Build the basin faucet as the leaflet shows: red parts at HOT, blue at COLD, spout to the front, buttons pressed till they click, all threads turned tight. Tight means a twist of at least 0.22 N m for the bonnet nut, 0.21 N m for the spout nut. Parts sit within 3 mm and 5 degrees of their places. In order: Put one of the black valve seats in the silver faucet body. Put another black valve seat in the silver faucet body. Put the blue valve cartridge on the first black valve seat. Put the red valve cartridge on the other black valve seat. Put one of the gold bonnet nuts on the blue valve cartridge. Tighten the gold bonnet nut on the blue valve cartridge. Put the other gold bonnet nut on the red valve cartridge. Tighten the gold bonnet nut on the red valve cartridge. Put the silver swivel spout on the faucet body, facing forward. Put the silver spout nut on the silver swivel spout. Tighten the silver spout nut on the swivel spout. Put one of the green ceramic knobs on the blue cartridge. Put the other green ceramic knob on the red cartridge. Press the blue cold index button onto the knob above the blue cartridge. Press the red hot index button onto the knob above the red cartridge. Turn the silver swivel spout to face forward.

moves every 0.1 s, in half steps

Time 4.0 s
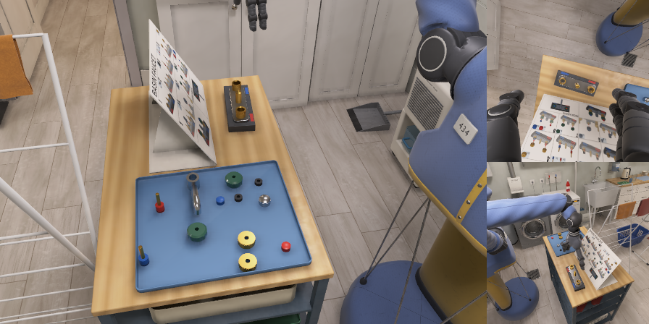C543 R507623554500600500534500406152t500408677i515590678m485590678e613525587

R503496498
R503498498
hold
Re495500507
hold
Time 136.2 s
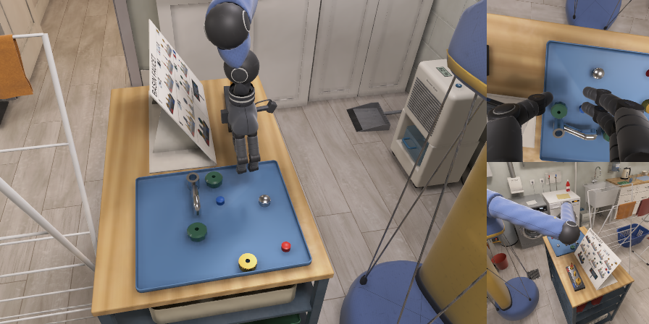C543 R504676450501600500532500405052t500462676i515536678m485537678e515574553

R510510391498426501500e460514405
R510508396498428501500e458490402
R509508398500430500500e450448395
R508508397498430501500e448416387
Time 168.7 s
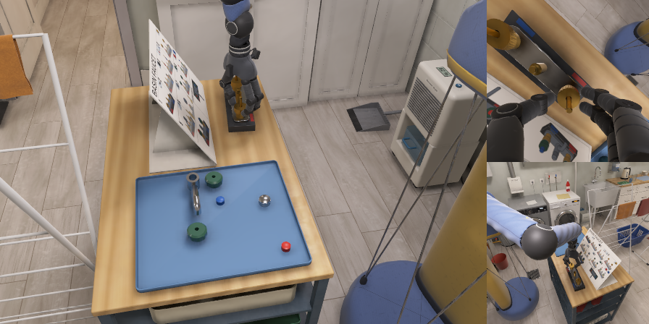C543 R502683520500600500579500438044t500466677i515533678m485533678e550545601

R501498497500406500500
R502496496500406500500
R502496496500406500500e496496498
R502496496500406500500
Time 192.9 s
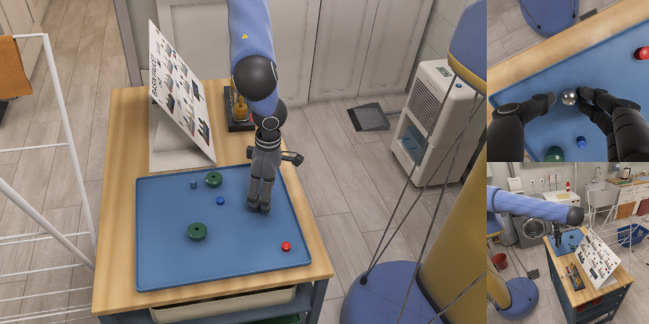C543 R519696437500600500470500405040t500468676i515531678m485530678e504564532

hold
hold
hold
Rt500505500i500496500m500496500
R502498496
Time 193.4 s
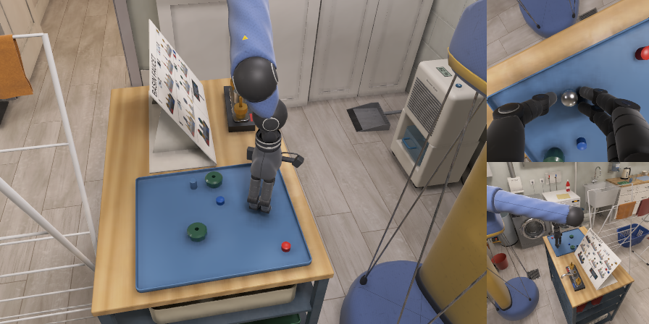C543 R519696436500600500470500405036t500470676i515529678m485529678e504565532

Ri500496500
Rt500504500i500496500m500496500
R502496499t500504500i500496500m500496500
Rt500504500i500496500m500496500
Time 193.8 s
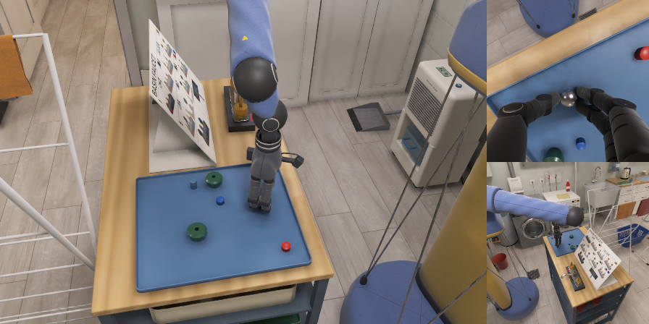C543 R519696436500600500470500405026t500475676i515524678m485524678e504565532

Rt500504500i500496500m500496500
Rt500499500i500496500m500496500
Rt500499500i500496500m500496500
Rt500501500i500501500m500501500
Rt500505499i500498500m500499500
Rt500509497i500496498m500496498
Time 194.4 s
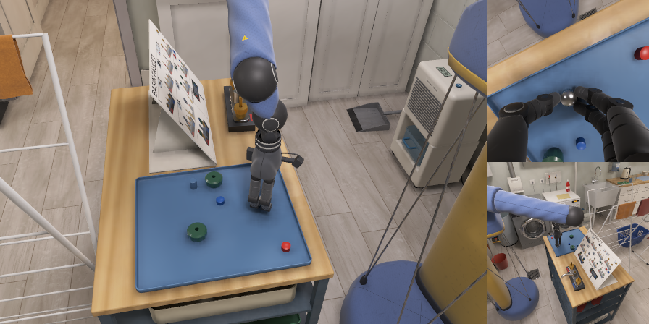C543 R519696436500600500470500405022t500476677i515521678m485521678e504565532

Rt500510497i500493498m500493498
hold
Ri500493498m500493498
hold
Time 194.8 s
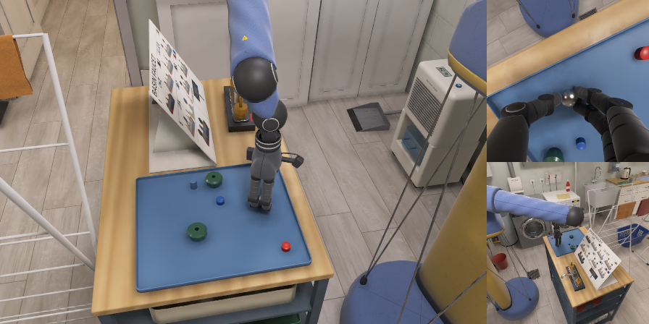C543 R519696436500600500470500405019t500478676i515520678m485520677e504565532

Rt500509497
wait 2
R502488499e499490503
R502478499e498480504
R503466501e500480512
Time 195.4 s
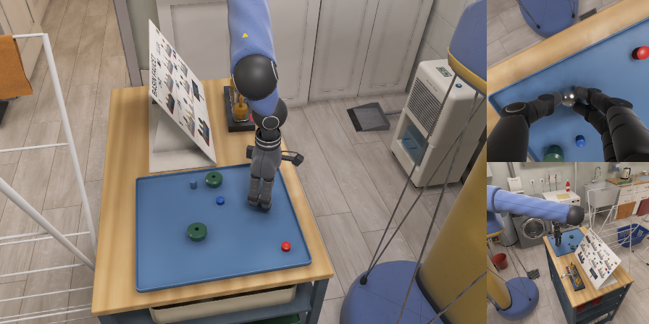C543 R518695436500600500469500405019t500478676i515520678m485520677e504562532

R502456508500494500500e502474520
R500448528500474500500
R493446548502452499500
R492456567502434499500
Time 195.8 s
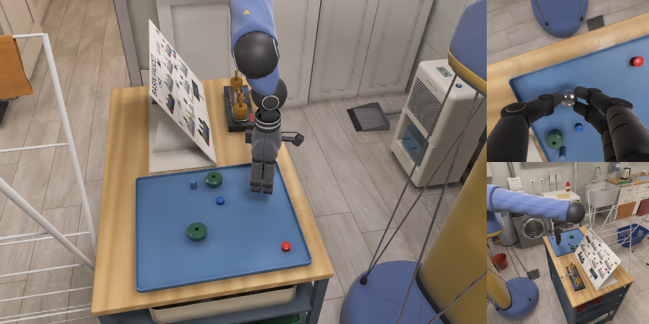C543 R518684442500600500488500401019t500478676i515520678m485520677e505555540

R488464573500422500500
R488472576500420500500e533464578
R488476576502422499500e533464575
R489478578503422501500e539472577
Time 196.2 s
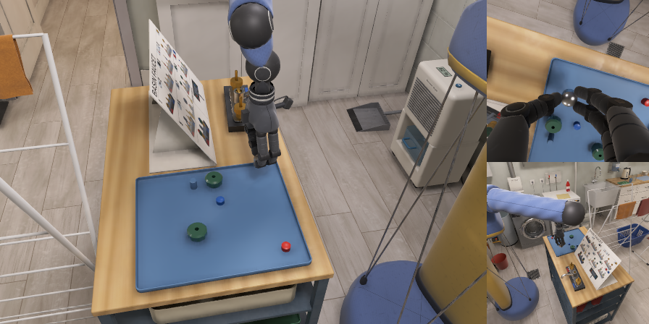C543 R515678459500600499546499411019t500478676i515520678m485520677e512547556

R487480579501420502500e545476576
R489480578502422499500e546478577
R489480578502422499500e548478572
R488482573500424500500
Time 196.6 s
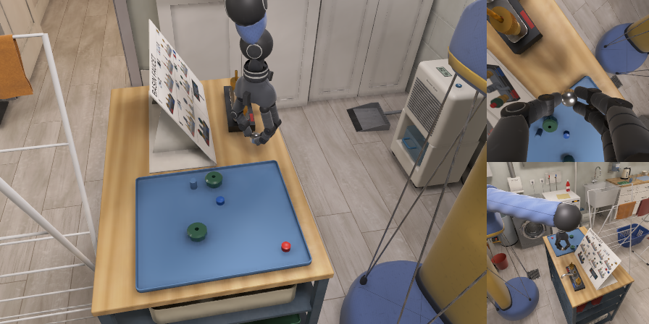C543 R512674477500600500588500453019t500478676i515520678m485520677e522542573

R487480574500424500500
R489480575503426501500
R488480573503426501500
R490482572500424500500e554486559
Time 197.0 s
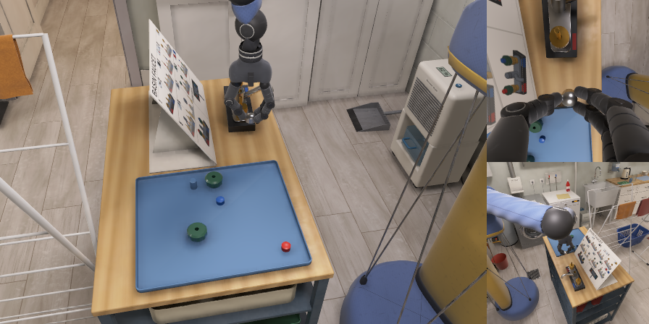C543 R509671494500600500600500509019t500478676i515520678m485520677e534539587

R488480573500424500500
R489480575501426502500
R489480575503426501500
R489480575502424499500
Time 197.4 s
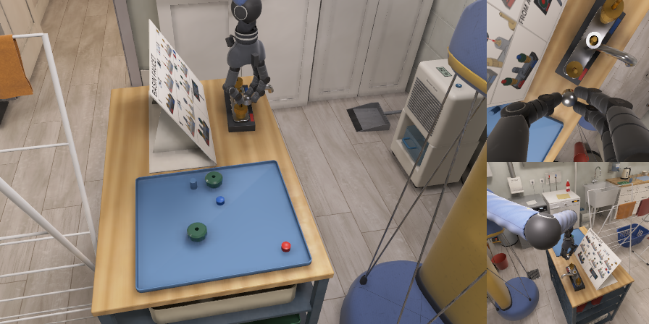C543 R506668508500600500583500556019t500478676i515520678m485520677e547537599

R488482573500424500500
R488484573501426502500e558500541
R488486573503428501500e552500535
R488492569502426499500e547504531
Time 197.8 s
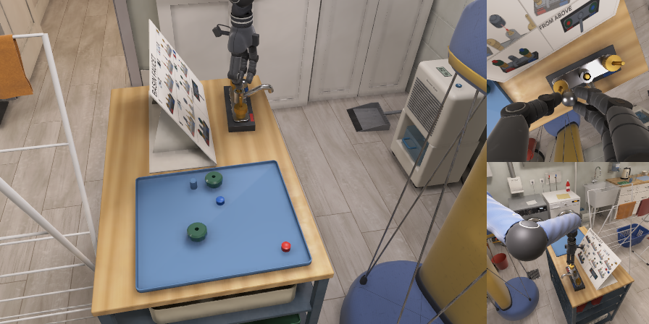C543 R503664527500600500533500594019t500478676i515520678m485520677e560537608

R492502559502424499500e540506526
R493508552501424502500e531506519
R497516531501434502500
R500520512500448500500
